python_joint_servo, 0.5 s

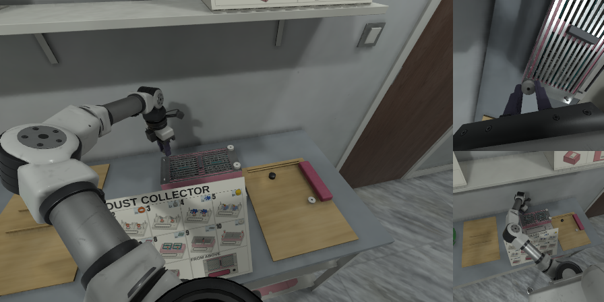R joints -43 107 113 75 67 73 -150, 847 94 134, -1 0 -100, -82 -57 0, 25. Torso joints 677. Base. Camera 250 -18 673, 70 -15 -70, -21 -98 0
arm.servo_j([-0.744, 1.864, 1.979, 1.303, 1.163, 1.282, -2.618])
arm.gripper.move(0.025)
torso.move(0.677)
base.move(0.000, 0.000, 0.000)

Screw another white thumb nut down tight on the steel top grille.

arm.servo_j([-0.771, 1.856, 1.985, 1.329, 1.173, 1.259, -2.615])
arm.gripper.move(0.015)
